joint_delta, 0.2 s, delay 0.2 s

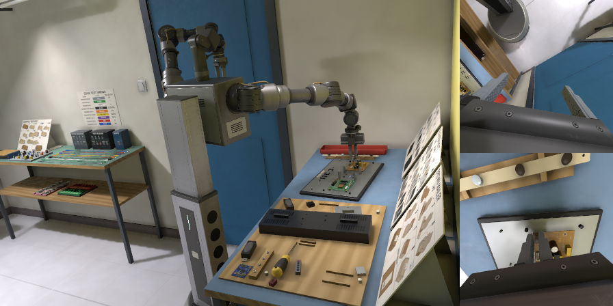R joints 83 29 -114 49 -65 13 -86, 632 -395 52, 0 0 -100, 34 -94 0, 11. L joints 157 31 -130 109 -76 51 128, 430 289 511, 0 0 -100, 44 90 0, 110. Torso joints 812. Base. Camera -1051 -1324 738, 64 71 -30, 70 -70 -15

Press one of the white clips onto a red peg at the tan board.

R486487493470511511489489 L497497499496500500499500 B500500500
